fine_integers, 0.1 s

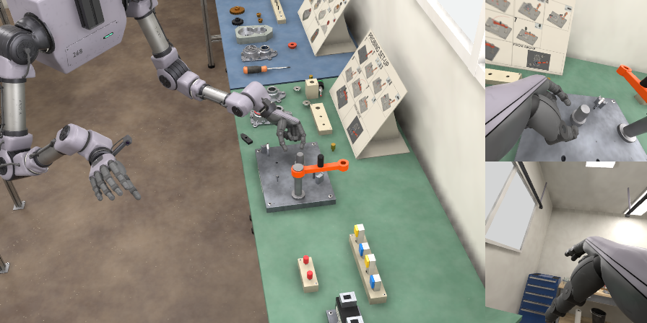R 569 -331 384, 88 -15 -44, 32 -50 80, 96, tips 15 -12 123, 26 105 124, 5 106 125, -16 106 122, -40 102 103. L 595 321 84, 54 -50 -68, -54 -82 17, 25, tips 15 -19 124, 23 -74 126, 5 -44 74, -11 -40 66, -27 -38 59. Base. Camera 1449 -890 1333, -50 56 -66, 78 62 -7
56905,-33058,38422,19924,10150,11146,9600,1501,-1205,12306,2592,10544,12443,500,10634,12532,-1610,10620,12174,-3973,10203,10318,59482,32131,8415,24935,-6495,9930,2530,1527,-1850,12409,2291,-7407,12575,500,-4354,7383,-1127,-3970,6577,-2706,-3766,5920,0,0,0

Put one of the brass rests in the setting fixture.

56904,-33059,38424,19928,10169,11166,9600,1499,-1201,12307,2591,10539,12445,500,10631,12533,-1610,10615,12175,-3972,10200,10320,58853,33081,8612,25055,-6107,9896,2410,1527,-1950,12409,2291,-7207,12575,500,-4416,7324,-1149,-3963,6550,-2738,-3768,5882,1,0,0
